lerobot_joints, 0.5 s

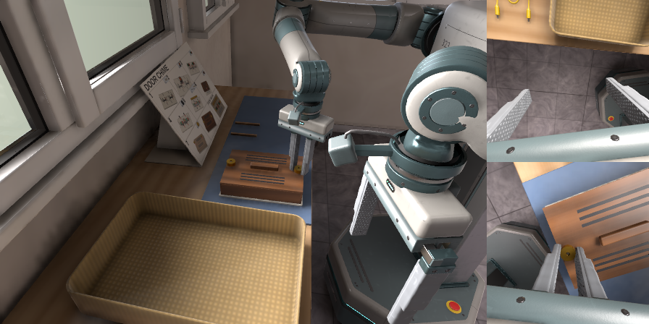R joints 96 7 -101 102 -86 79 46, 512 70 828, 0 0 -100, 75 -67 0, 25. L joints 106 74 -89 108 99 -104 35, 503 486 974, 0 0 -100, 0 -100 0, 128. Torso joints 593. Base. Camera 704 732 1351, -5 -80 -60, -100 6 0
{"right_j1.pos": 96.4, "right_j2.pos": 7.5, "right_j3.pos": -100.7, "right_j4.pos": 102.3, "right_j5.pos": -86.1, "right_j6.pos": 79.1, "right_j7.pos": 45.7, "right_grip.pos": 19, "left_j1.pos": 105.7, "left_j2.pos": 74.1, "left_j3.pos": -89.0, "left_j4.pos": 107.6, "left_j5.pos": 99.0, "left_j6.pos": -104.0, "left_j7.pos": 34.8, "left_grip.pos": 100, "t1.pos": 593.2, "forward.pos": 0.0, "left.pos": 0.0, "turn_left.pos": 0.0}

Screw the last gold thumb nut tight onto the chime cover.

{"right_j1.pos": 98.2, "right_j2.pos": 7.1, "right_j3.pos": -102.8, "right_j4.pos": 102.0, "right_j5.pos": -84.2, "right_j6.pos": 76.9, "right_j7.pos": 117.2, "right_grip.pos": 0, "left_j1.pos": 105.8, "left_j2.pos": 74.0, "left_j3.pos": -88.9, "left_j4.pos": 107.6, "left_j5.pos": 99.1, "left_j6.pos": -104.1, "left_j7.pos": 34.8, "left_grip.pos": 100, "t1.pos": 592.5, "forward.pos": -0.1, "left.pos": 0.0, "turn_left.pos": 0.0}
